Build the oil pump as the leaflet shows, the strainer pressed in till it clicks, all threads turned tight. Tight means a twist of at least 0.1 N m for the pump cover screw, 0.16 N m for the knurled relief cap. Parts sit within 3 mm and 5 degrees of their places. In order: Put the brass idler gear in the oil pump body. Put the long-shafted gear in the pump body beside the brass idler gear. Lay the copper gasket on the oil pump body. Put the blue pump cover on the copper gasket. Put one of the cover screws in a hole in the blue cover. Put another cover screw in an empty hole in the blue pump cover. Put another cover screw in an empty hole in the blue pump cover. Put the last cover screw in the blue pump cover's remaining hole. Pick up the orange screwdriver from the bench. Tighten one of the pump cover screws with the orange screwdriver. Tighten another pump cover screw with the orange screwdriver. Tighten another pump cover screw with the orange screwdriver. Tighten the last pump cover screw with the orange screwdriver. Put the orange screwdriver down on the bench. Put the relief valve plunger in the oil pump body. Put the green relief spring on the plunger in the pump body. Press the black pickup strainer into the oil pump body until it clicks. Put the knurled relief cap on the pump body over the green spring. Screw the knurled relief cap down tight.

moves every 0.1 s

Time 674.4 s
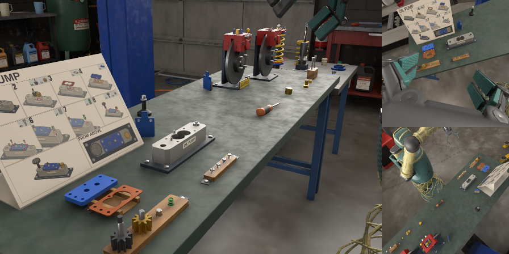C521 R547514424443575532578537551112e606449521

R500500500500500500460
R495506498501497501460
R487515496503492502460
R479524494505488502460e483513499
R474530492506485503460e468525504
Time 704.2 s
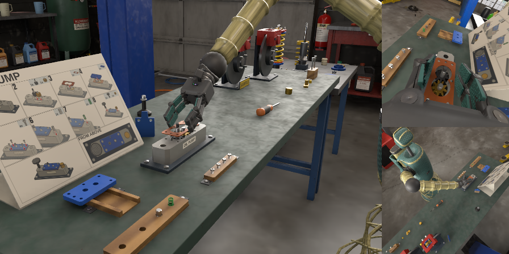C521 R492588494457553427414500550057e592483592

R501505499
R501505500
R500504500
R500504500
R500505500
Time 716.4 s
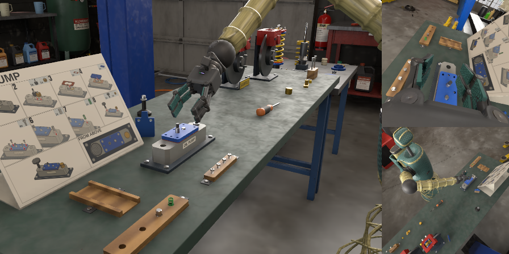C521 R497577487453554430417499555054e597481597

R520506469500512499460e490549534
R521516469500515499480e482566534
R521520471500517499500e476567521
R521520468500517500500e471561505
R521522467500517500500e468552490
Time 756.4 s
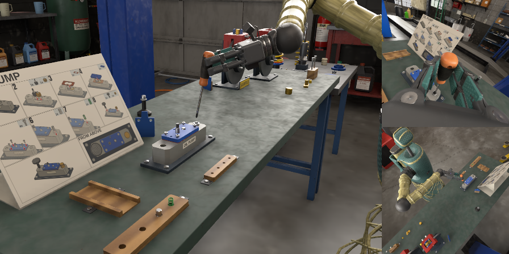C521 R515551515405530492491500600033e612506629

R500500499
R500502499499500500500
R500504500
R500506500
R500506500
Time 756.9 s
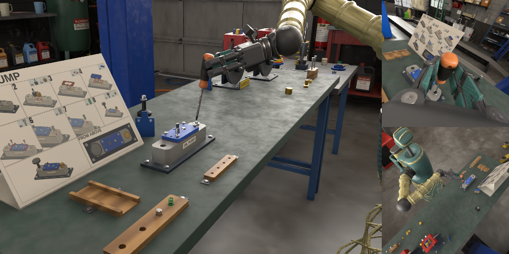C521 R514553515405530491491501600033e612507629

R500505499
R500505499499500500500
R500505500
R499506500500500500500
R499506500
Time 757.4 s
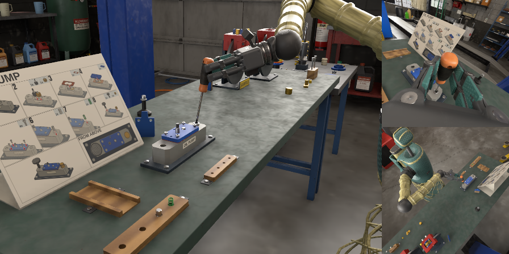C521 R514556515405530491491502600033e611509630

R499505499
R500505500
R500505500
R500505500
R499505499
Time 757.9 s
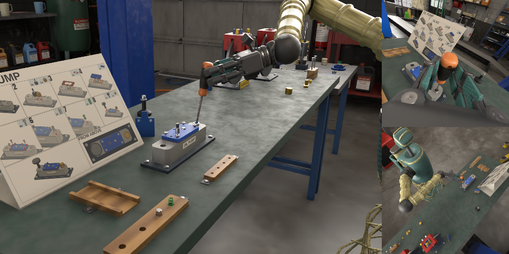C521 R514559515405530491491502600033e609511630

R499505499
R500505500
R500505500
R500505500
R499505499
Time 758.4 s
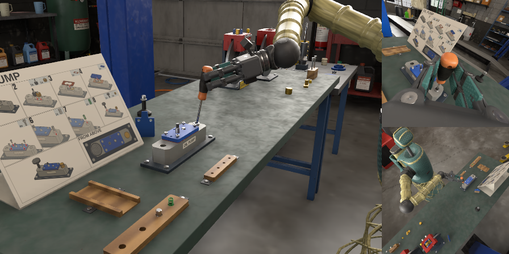C521 R514562515405530491491502600033e608513630

R500505499
R500503500
R500501500
hold
hold
R500500500500500500521
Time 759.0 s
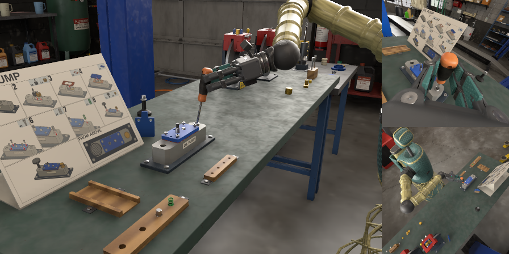C521 R513563515405530491491502600033e608514630

hold
hold
R500500499
hold
hold
hold
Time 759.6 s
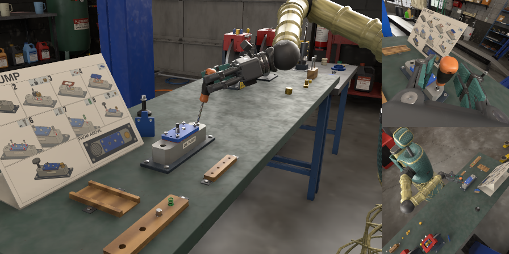C521 R513563515405530491491502600054e608514630

R500500500501500495504
R499500500501500489500
R499498499501500485500
R500499499502500482500
R500499500502500481500
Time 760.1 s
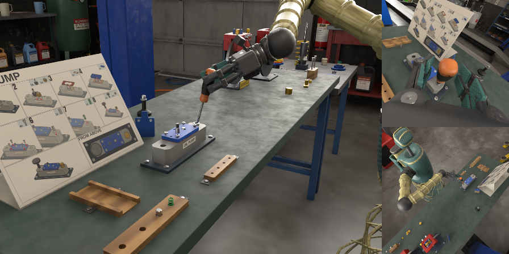C521 R513563515411546492491502600058e610504626

R500499499502500481500
R500499499502500481500
R500499499501499481500
R500498500501500481500
R500499500502500481500
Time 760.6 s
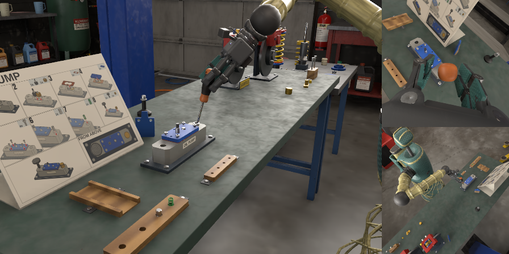C521 R513564515433574493491501600058e610492619

R500499499502500481500
R500500499502500481500
R500499500502500481500
R501499499501500482500
R501499499501500485500
